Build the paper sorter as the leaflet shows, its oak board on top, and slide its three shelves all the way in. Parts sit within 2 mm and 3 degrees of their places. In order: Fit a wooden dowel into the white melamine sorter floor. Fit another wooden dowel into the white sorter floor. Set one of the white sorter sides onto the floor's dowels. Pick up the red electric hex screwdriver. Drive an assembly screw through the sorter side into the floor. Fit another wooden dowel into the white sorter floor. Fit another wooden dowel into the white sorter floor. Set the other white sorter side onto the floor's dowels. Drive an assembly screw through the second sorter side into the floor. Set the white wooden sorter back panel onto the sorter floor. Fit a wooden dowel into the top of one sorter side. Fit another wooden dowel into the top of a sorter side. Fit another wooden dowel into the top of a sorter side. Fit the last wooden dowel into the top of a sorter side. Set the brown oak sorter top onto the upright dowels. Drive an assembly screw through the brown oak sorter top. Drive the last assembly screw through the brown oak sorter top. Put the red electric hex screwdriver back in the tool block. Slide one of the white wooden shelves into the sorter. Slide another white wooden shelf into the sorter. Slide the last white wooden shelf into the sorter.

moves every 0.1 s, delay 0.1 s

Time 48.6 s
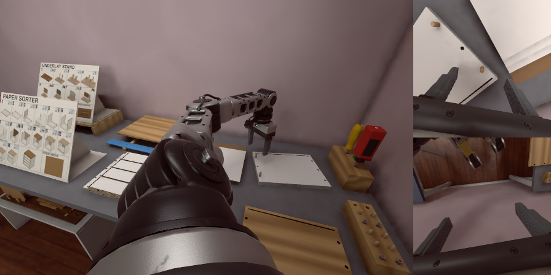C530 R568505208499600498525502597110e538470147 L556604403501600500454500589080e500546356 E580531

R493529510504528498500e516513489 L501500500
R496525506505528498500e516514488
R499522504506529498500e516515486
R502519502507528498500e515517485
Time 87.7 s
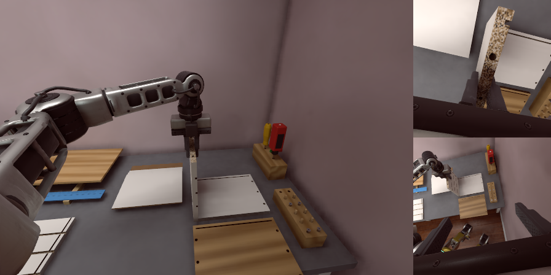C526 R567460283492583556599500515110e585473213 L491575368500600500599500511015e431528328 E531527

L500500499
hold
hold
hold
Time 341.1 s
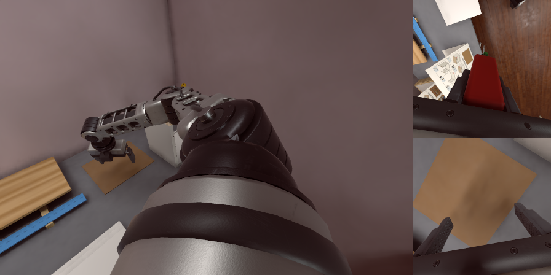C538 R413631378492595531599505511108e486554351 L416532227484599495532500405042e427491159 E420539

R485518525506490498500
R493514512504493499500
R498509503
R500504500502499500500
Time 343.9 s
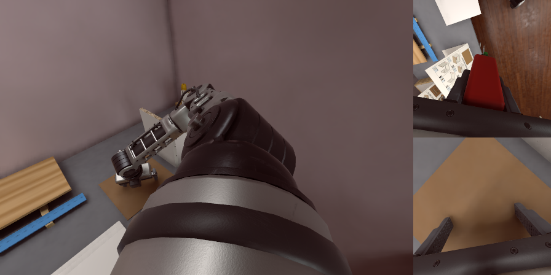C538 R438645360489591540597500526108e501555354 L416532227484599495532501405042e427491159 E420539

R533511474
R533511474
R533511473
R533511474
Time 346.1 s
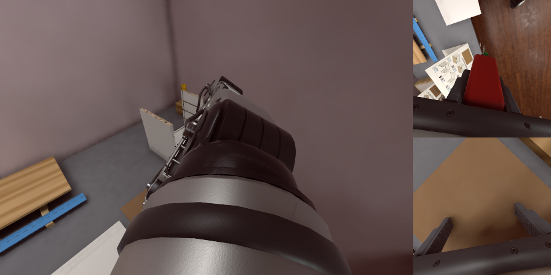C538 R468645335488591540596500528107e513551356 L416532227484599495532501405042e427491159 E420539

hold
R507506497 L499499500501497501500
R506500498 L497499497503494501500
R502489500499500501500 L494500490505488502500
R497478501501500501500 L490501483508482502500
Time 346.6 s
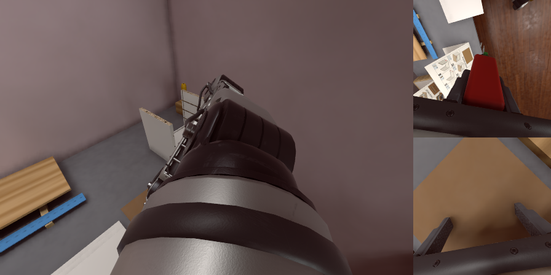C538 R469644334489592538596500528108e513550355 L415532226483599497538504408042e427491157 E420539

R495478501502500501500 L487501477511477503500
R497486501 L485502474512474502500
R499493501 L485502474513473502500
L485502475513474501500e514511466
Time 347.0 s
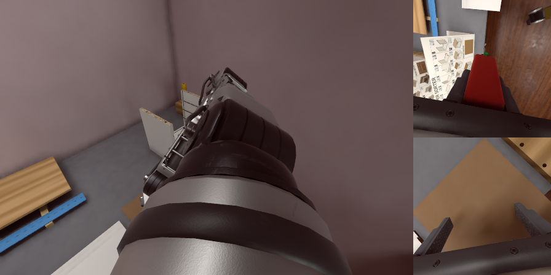C538 R468637335488591540596500528108e515546356 L409533216480598507568519429042e430494145 E420539

L485501474514474500500e515512467
L485501474514473500500e516514469
L484501474514473499500e516516471
L484501474515474498500e516518473
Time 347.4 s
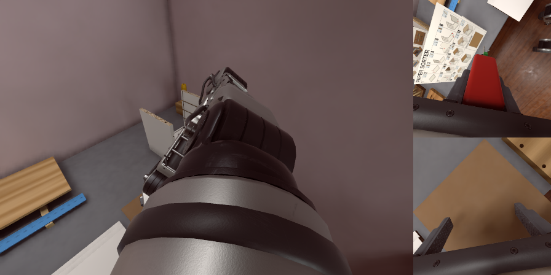C538 R468636335488591540596501528108e515546357 L402534205474595518589530466042e436500130 E420539

L485501474516475497500e517518474
L485502474515475497500
L485501474515475496500
L485501474516475495500
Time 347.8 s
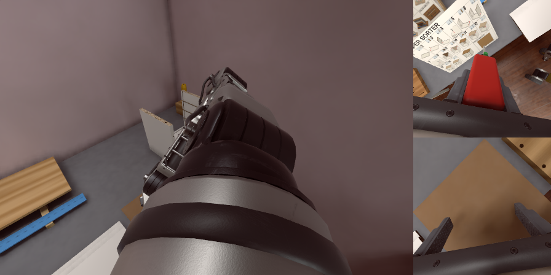C538 R468637335488591540596501528108e515546357 L395535194470591529595528509042e443508119 E420539

L484501474517476494500
L485501474517477494500
L487501477515479494500
L489500481513482494500
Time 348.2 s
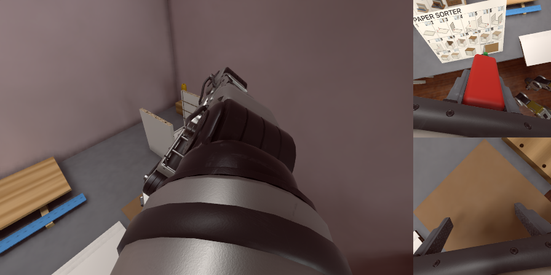C538 R468637335488591540596501528108e515546357 L388536183466586540587512548042e450516112 E420539

L492499487509488496500
L496500493506493497500
hold
L500499499501499500500
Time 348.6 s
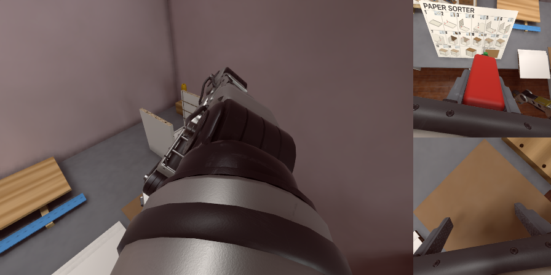C538 R468637335488591540596501528108e515546357 L385536178465583544578500562042e453519109 E420539

hold
hold
B499500499
B493500492
R500500500 B482500480
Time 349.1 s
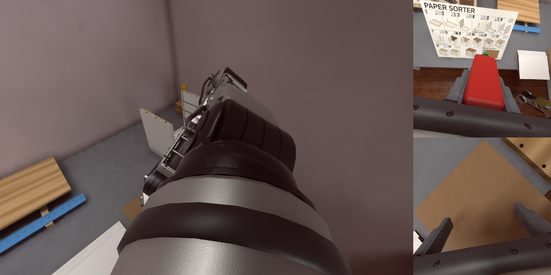C538 R468637335488591540596500528108e515546356 L385536178465582544578500562042e454520109 E420539

L502498501 B468501466
B456502454
R502500500 L502498501 B446503444
R502500500 B440503437
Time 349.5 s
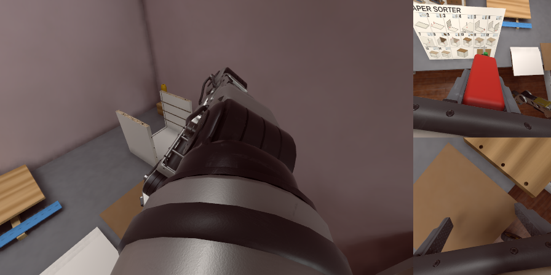C538 R468637335488591540596500528108e515546356 L385536178465583544578500562042e454520109 E420539

B437504434
B438504434
R500499500 B441504436
B446503442
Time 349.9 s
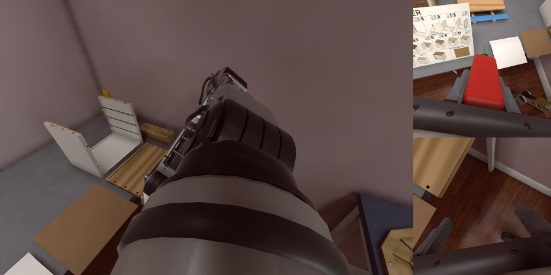C538 R468637335488591540596501528108e515546356 L385536178465583544578500562042e453519109 E420539

B454502452
B466501463
B479501476
R498501500 L498500499 B491500490
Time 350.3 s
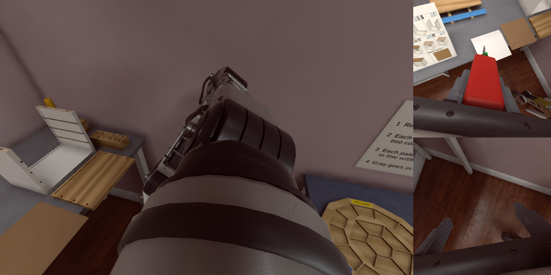C538 R468637335487591540596501528108e514546357 L385536178465582544578500562042e453520109 E420539

R498501499 L499500498
hold
R499500500
hold
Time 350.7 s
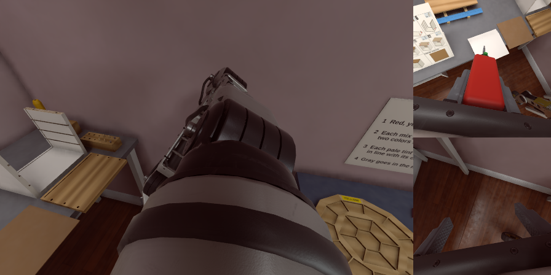C538 R468637335488591540596501528108e515546356 L385536178465582544578500562042e454520109 E420539

hold
hold
E502500
E517500
E545500
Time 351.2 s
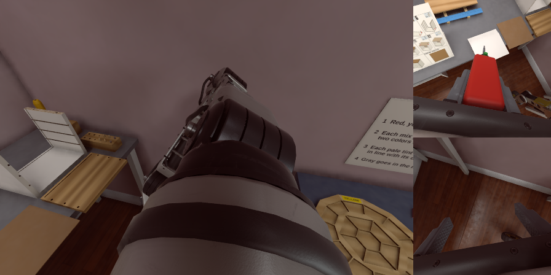C538 R468637335488591540596501528108e515546356 L385536178465582544578500562042e453520109 E420539

E579499
E609499
E629499
E635499
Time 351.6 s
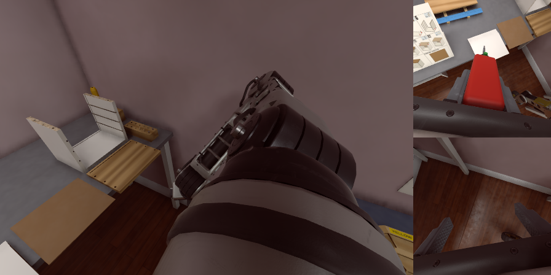C538 R498637340499591542600501501108e549546348 L376536211478582552592500538042e423520126 E436539

E626499
E604499
E570500
hold
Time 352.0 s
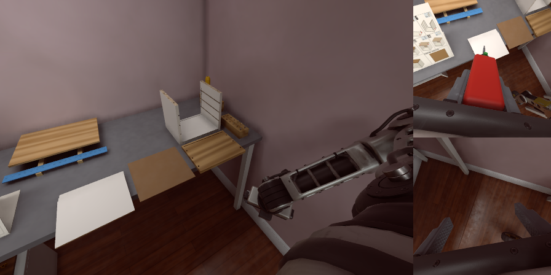C538 R556637325521591536586501449108e604546305 L385536279509582556599500485042e381520182 E468539

hold
hold
hold
hold
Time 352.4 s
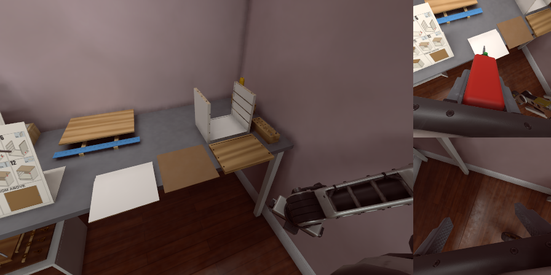C538 R568637317525591533579501438108e613546291 L392536293516582554596500472042e376520198 E475539

hold
R499500500500500500460
R496501502503501501460
R489502504506501504460
R477505508511502507460
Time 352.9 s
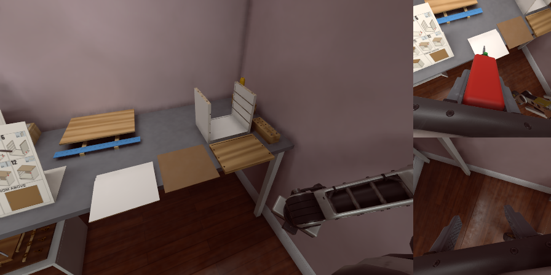C538 R567637317525590536578503437067e613547291 L392536293516582554596500472042e376520198 E475539

R464507514517504510500
R454509518521505514500
R448509520523504517500
R446508521524504519500
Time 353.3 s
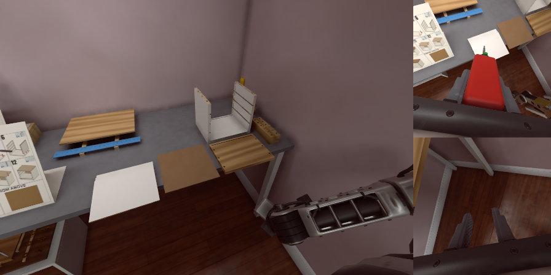C538 R550640324513581557571533438034e608558293 L392536293516582554596500472042e376520198 E475539

R445508521524503520500
R445507522523502521500
R446507522522501522500
R447506523521499523500e465532497
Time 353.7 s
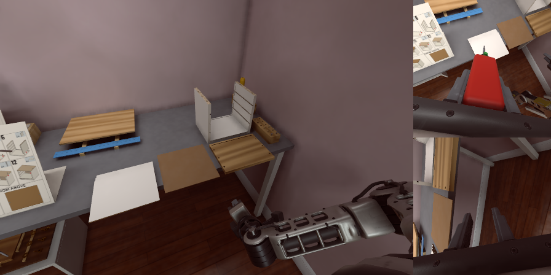C538 R527644334495557582553571454034e595577293 L392536293516582554596500472042e376520198 E475539

R447506523520498524500e461528498
R448505525519496524500
R450505526518495523500
R457503526516495522500
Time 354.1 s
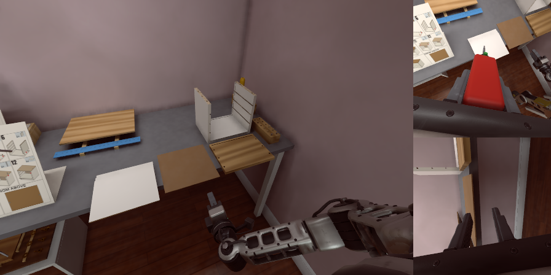C538 R504646344477525594525595480034e578590291 L392536293516582554596500472042e376520198 E475539

R465502525513495519500
R478501519509495513500
R489499513505496507500
R497499507502498503500
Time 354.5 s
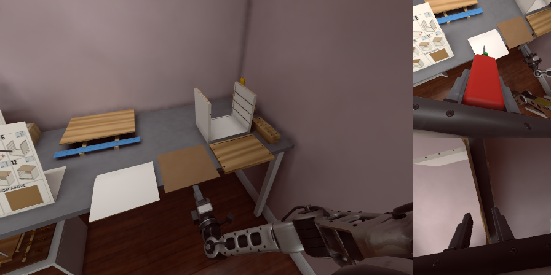C538 R491647354467502594502600499034e561596291 L392536293516582554596500472042e376520198 E475539

hold
hold
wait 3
R500501501
R500501502
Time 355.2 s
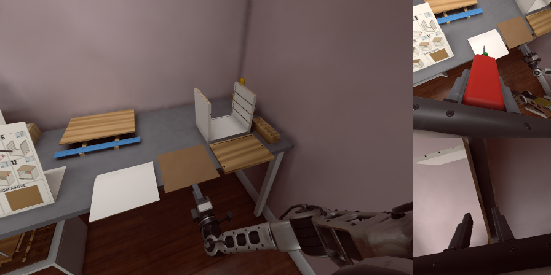C538 R491647355466500594500600500034e559596291 L392536293516582554596500472042e376520198 E475539

hold
R500500500
hold
R500500500
R499500504
R498500509500501501500
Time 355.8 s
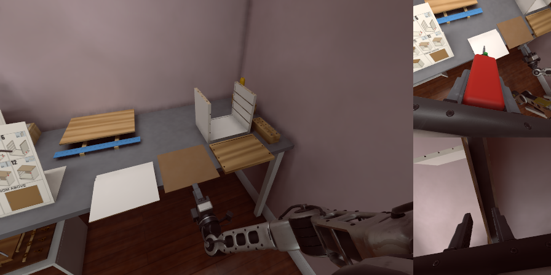C538 R491647355466500594500600500034e559596291 L392536293516582554596500472042e376520198 E475539

R496499512
R495499514
R494500517
R493500518
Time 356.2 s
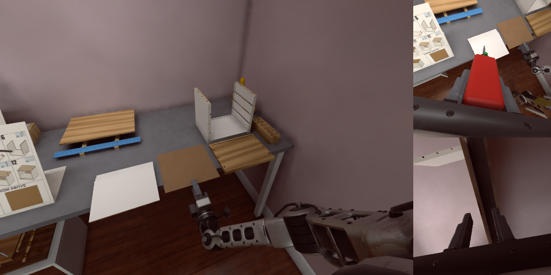C538 R489647360467500594499600500034e556595292 L392536293516582554596500472042e376520198 E475539

R494500515
R497500510
hold
hold
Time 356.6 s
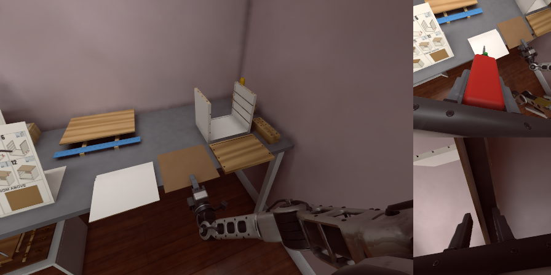C538 R487647367467500594499600500034e551595294 L392536293516582554596500472042e376520198 E475539

R500500500
hold
R500500500500500500465
hold
hold
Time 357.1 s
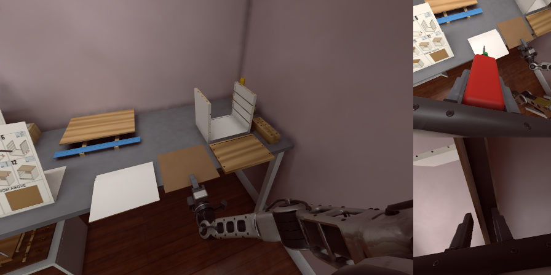C538 R487647367467500594499600500016e550595294 L392536293516582554596500472042e376520198 E475539

hold
R500500500500500500500
R500497500
R500492500
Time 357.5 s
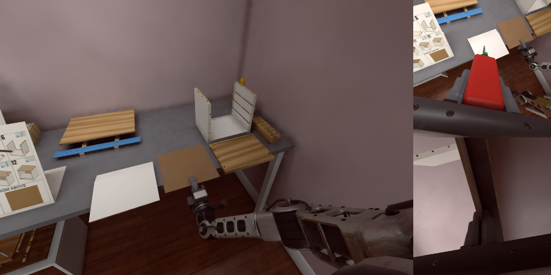C538 R487647367467500594500600500002e550595294 L392536293516582554596500472042e376520198 E475539

R501483499
R501475498
R503468496e525490510
R505462492e529488510
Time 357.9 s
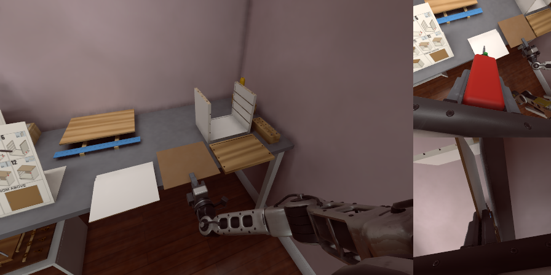C538 R487639366467501594500600499002e557593296 L392536293516582554596500472042e376520198 E475539

R507452488e533487508
R508445484e535485506
R509440483e532483506
R509438483e529482506
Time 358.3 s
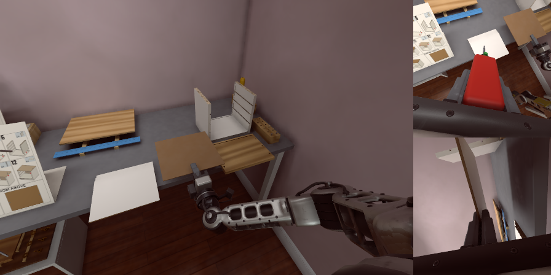C538 R490618360467501594500600499002e571587299 L392536293516582554596500472042e376520198 E475539

R509437483e525482506
R509439483e520482506
R508444485e515484505
R507452487e511487504
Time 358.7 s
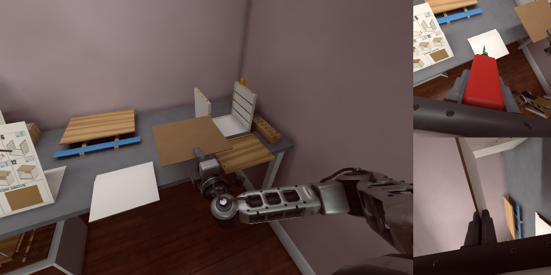C538 R494592353467501594500600499002e583579302 L392536293516582554596500472042e376520198 E475539

R505467491e506491503
R503480495
R501490498
hold
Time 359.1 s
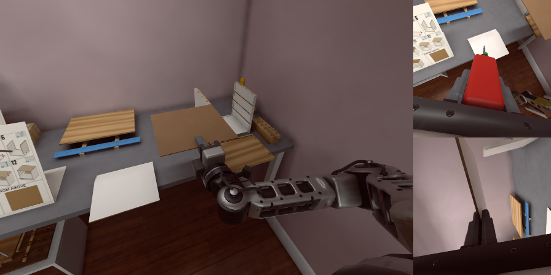C538 R496580349467501594500600499002e586575303 L392536293516582554596500472042e376520198 E475539

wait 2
R500500500501500500500
B501500499
B505500493
B512500481
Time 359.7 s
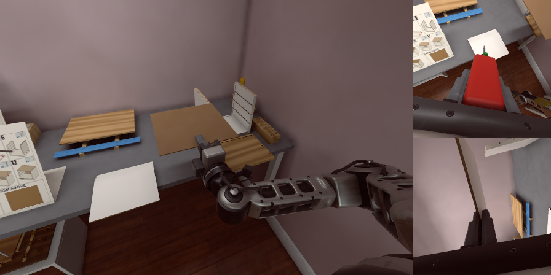C538 R496579349467500594500600500002e586574303 L392536293516582554596500472042e376520198 E475539

R501500501 B520499467
B527499454
L501499502 B534498444
R501500500 B539498436
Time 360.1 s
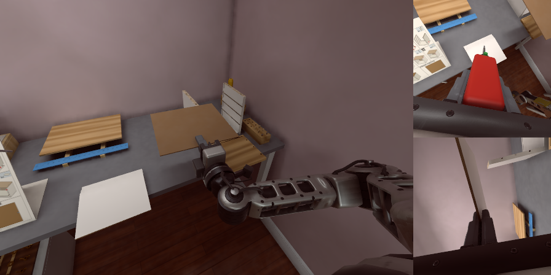C538 R497579349467500594500600500002e586574303 L392536293516582554596500472042e376520198 E475539

B543498429
L501499501 B544497425
B544497425
L501499500 B543497428
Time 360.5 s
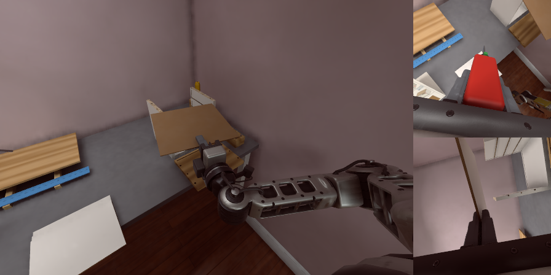C538 R497580349467500594500600500002e587574303 L393536293516582554596500472042e376520198 E475539

B541497432
B536497439
B530498449
B523499461
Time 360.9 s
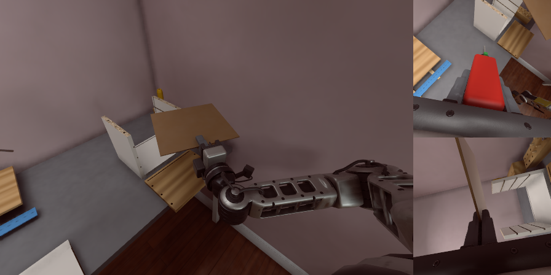C538 R497580349467500594500600500002e587574302 L393537294516583554596500472042e376520198 E475539

L500498497 B516500473
R499499499 B508500487
R499499499 L500498497 B502500500
L500498497 B501500511
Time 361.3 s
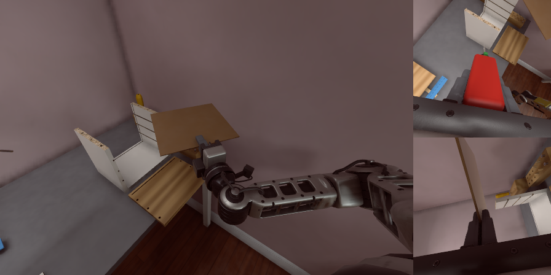C538 R497580349467500594500600500002e587574302 L393537293516583554596500472042e376520197 E475539

B503500520
B505501529
R499500500 L499500500 B506501537
R499499499 B507500546
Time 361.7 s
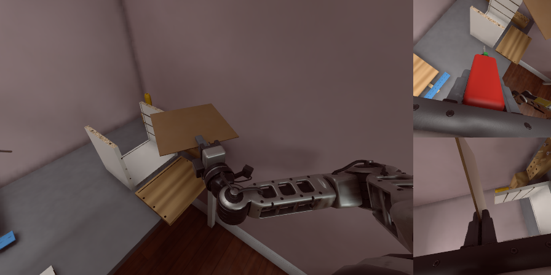C538 R496580349467500594500600500002e586574303 L392536293516582554596500472042e376520197 E475539

B508500553
B509500560
R499500500 L500499499 B511501566
B511501572
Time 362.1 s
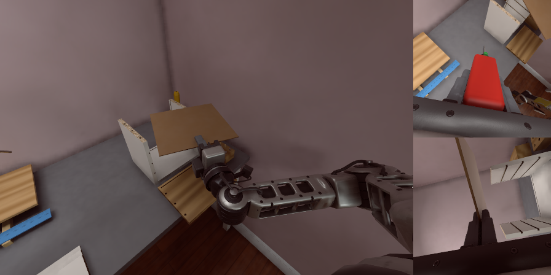C538 R496580349467500594500600500002e586575303 L392536293516582554596500472042e376520197 E475539

R499499500 B512501576
B512501579
B512501581
B512501581
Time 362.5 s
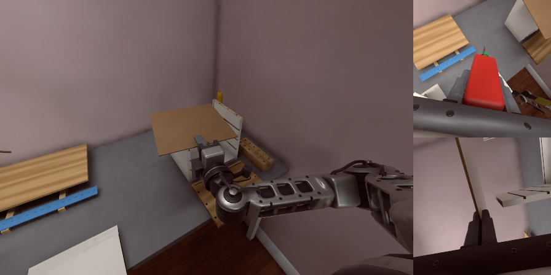C538 R496580349467500594500600500002e586575303 L392536293516582554596500472042e376520197 E475539

B512501581
B512501580
B512501578
B511500574
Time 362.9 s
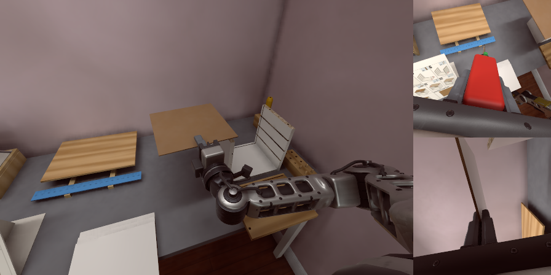C538 R496580349467500594500600500002e586575303 L392536293516582554596500472042e376520197 E475539

B510500569
B510501564
B509501558
B508500551
